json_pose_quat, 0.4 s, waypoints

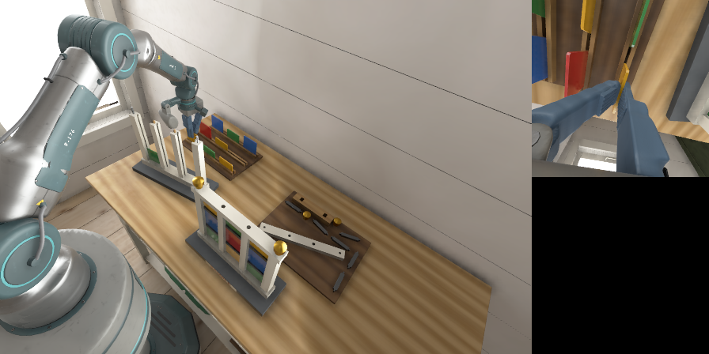R 667 247 812, 1 0 -100, -100 9 -1, 3. Base. Camera 99 -431 1500, 60 32 -73, 56 -82 11
{"arm": {"position": [0.667, 0.247, 0.812], "rotation": [0.003, -0.674, 0.738, -0.001], "gripper": 0.003}, "base": [0.000, 0.000, 0.000]}

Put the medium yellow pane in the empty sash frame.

{"arm": {"position": [0.618, 0.223, 0.954], "rotation": [0.002, -0.694, 0.720, 0.001], "gripper": 0.000}}
